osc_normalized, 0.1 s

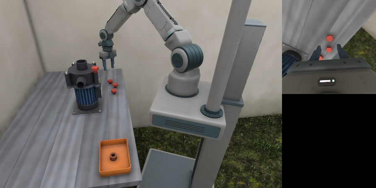R 578 -252 887, 0 1 -100, -43 -90 -1, 54. Base. Camera 32 814 1401, 24 -82 -52, -96 -29 2

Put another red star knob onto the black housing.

[0.004, -0.006, -0.092, 0.005, 0.005, 0.115, 0.01, 0.000, 0.000, 0.000]
